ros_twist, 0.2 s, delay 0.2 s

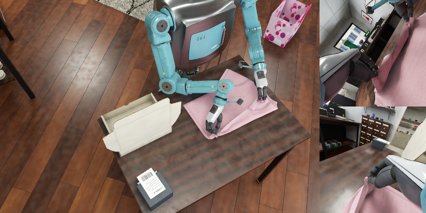R 525 -172 51, 45 0 -89, 13 -99 7, 0, tips 15 45 122, 22 54 125, 4 54 124. L 485 118 80, 46 0 -89, -81 42 -42, 0, tips 15 -43 122, 24 -52 124, 5 -53 124. Base. Camera 969 -683 1334, -46 23 -86, 47 88 -2

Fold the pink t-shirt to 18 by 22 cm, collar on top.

right_twist: {linear: {x: -0.022, y: -0.003, z: -0.029}, angular: {x: -0.03, y: -0.18, z: 0.01}}
right_gripper: {position: 0.000}
right_thumb: {thumb_x: 0.000, thumb_y: 0.000, thumb_z: 0.000}
right_index: {index_x: 0.000, index_y: -0.005, index_z: 0.000}
right_middle: {middle_x: 0.000, middle_y: 0.000, middle_z: 0.000}
left_twist: {linear: {x: -0.050, y: -0.004, z: -0.061}, angular: {x: -0.03, y: -0.18, z: 0.00}}
left_gripper: {position: 0.000}
left_thumb: {thumb_x: 0.000, thumb_y: 0.000, thumb_z: 0.000}
left_index: {index_x: 0.000, index_y: 0.000, index_z: 0.000}
left_middle: {middle_x: 0.000, middle_y: 0.000, middle_z: 0.000}
cmd_vel: {linear: {x: 0.000, y: 0.000}, angular: {z: 0.00}}
